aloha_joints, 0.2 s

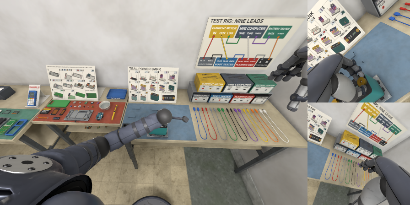R joints 113 53 -69 120 -93 102 -114, 444 -194 560, 0 0 -100, 100 0 0, 96, tips 15 -12 123, 21 106 124, 4 106 125, -13 107 122, -28 104 102. L joints 30 19 -47 97 3 -85 58, 554 103 122, 0 1 -100, -98 -21 0, 16, tips 16 -32 124, 23 -64 125, 7 -62 125, -10 -40 63, -21 -39 56. Torso joints 880. Base. Camera 126 27 740, 66 24 -71, 34 -94 0
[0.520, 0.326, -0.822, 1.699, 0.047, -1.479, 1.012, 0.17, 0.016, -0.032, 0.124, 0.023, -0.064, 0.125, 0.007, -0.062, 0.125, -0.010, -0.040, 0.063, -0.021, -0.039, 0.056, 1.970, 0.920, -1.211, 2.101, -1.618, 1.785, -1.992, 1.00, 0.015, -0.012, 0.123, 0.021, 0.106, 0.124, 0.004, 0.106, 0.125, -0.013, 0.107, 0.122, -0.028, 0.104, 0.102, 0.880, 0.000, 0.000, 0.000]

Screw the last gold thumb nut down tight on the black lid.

[0.569, 0.483, -0.860, 1.711, 0.399, -1.182, 0.583, 0.01, 0.016, -0.042, 0.121, 0.023, -0.060, 0.124, 0.007, -0.059, 0.124, -0.010, -0.040, 0.060, -0.020, -0.039, 0.055, 1.968, 0.924, -1.211, 2.099, -1.619, 1.783, -1.997, 1.00, 0.015, -0.012, 0.123, 0.021, 0.106, 0.124, 0.004, 0.106, 0.125, -0.013, 0.107, 0.122, -0.028, 0.104, 0.102, 0.880, 0.000, 0.000, 0.000]
